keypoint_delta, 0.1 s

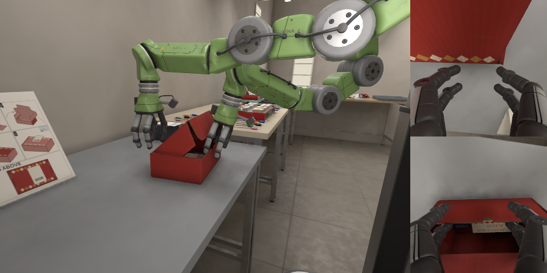R 42 228 728, -25 97 7, -29 0 -96, 100, tips 18 -58 147, 18 58 147, -18 58 146, -18 -58 146. L -167 199 696, 0 100 0, -29 0 -96, 62, tips 18 38 147, 18 -40 147, -18 -39 147, -18 38 147. Base. Camera 300, 1 25 97, 100 -2 0

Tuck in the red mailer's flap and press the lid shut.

R503505499497499505494498497t500500500i500499500m500500501r500500501 L527465490503500504501500495t501500500i500501500m500500500r500500500 B500500500
